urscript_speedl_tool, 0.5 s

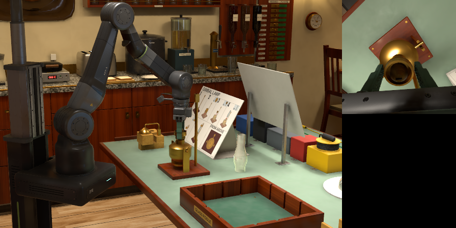R 42 549 2018, -1 100 0, 16 0 99, 60. Base. Camera 1514, 0 22 97, 100 -1 0

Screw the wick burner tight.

speedl(in_tool([0.000, -0.001, 0.001, 0.00, 0.00, 0.07]), a=5)
rq_move(160)
set_base([0.000, 0.000, 0.000])
